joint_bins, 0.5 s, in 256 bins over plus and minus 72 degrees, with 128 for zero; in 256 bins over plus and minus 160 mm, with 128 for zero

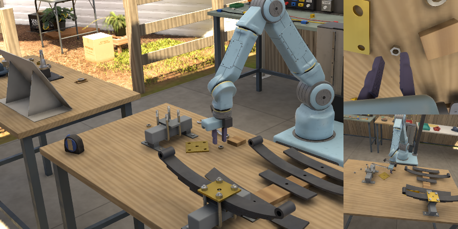R joints 24 25 12 122 -20 38 -92, 460 -108 37, 1 -2 -100, -98 22 -1, 28. Torso joints 475. Camera 1645 1115 824, -57 -73 -37, -77 64 -7

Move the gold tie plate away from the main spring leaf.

89 137 92 113 89 148 183 163 128
